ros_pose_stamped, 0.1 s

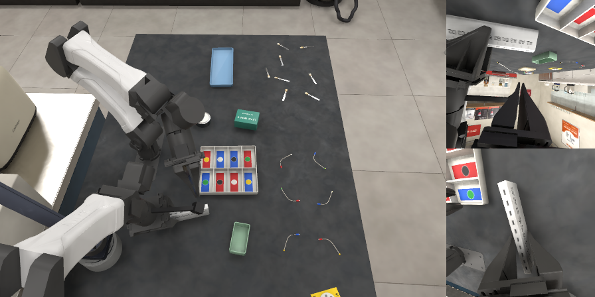R 172 95 867, 11 27 -96, 23 -94 -24, 27. L 234 118 954, 30 -80 -52, 95 30 9, 4. Camera 342 -232 1641, -6 57 -82, 100 6 -3
right_pose: {position: {x: 0.1722, y: 0.0948, z: 0.8672}, orientation: {x: -0.983, y: -0.109, z: -0.072, w: 0.129}}
right_gripper: {position: 0.0268}
left_pose: {position: {x: 0.2336, y: 0.1183, z: 0.9542}, orientation: {x: 0.531, y: 0.690, z: -0.258, w: 0.418}}
left_gripper: {position: 0.0045}

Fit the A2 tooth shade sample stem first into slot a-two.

right_pose: {position: {x: 0.1722, y: 0.0948, z: 0.8672}, orientation: {x: -0.983, y: -0.109, z: -0.071, w: 0.128}}
right_gripper: {position: 0.0250}
left_pose: {position: {x: 0.2344, y: 0.1194, z: 0.9544}, orientation: {x: 0.533, y: 0.689, z: -0.258, w: 0.418}}
left_gripper: {position: 0.0156}
